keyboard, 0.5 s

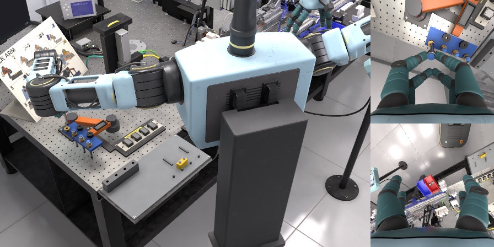R 395 683 1221, 0 100 0, -95 0 -30, 112, tips 19 -66 131, 19 66 131, -19 66 131, -19 -66 131. L -454 977 1161, 0 100 1, 93 1 -37, 9, tips 19 11 131, 19 -14 131, -19 -5 128, -19 5 128. Base. Camera 1180, 0 67 75, 100 0 0

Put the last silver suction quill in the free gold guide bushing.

L> a1 f1 x9 index 0 0 -1
